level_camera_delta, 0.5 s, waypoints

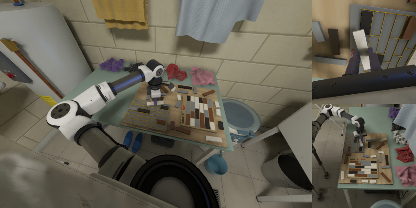R -5 473 428, 0 100 1, 11 1 -99, 22. Base. Camera 1321, 0 76 66, 100 0 0

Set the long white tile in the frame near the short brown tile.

R521508444499538500478 B500500500
